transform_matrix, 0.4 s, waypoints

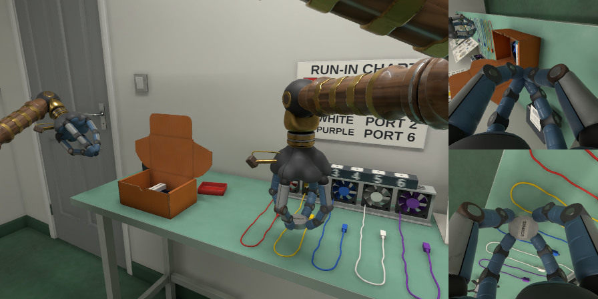R 567 -366 91, 2 -3 -100, 95 -32 3, 44, tips 0 -32 178, 33 0 179, 0 32 179, -31 -1 178. L 564 363 168, -1 -82 -57, -70 41 -58, 1, tips 0 12 178, 13 2 179, 0 -8 178, -13 2 179. Base. Camera -36 -491 416, 85 46 -25, 47 -88 0
right matrix: 0.316 0.949 0.018 0.567 0.948 -0.315 -0.031 -0.366 -0.024 0.027 -0.999 0.091; gripper: 0.044; thumb: 0.000 -0.032 0.178; index: 0.033 0.000 0.179; middle: 0.000 0.032 0.179; ring: -0.031 -0.001 0.178
left matrix: -0.710 -0.704 -0.012 0.564 -0.396 0.414 -0.820 0.363 0.582 -0.577 -0.573 0.168; gripper: 0.001; thumb: 0.000 0.012 0.178; index: 0.013 0.002 0.179; middle: 0.000 -0.008 0.178; ring: -0.013 0.002 0.179
base: 0.000 0.000 0.000

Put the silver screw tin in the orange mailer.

right matrix: -0.114 0.992 0.047 0.577 0.993 0.115 -0.028 -0.216 -0.033 0.043 -0.999 0.118; gripper: 0.030; thumb: 0.000 -0.026 0.176; index: 0.022 0.000 0.174; middle: 0.000 0.020 0.174; ring: -0.022 0.000 0.174
left matrix: -0.710 -0.704 -0.012 0.564 -0.396 0.413 -0.820 0.364 0.582 -0.578 -0.572 0.168; gripper: 0.000; thumb: 0.000 0.010 0.176; index: 0.008 0.002 0.176; middle: 0.001 -0.004 0.176; ring: -0.009 0.003 0.177
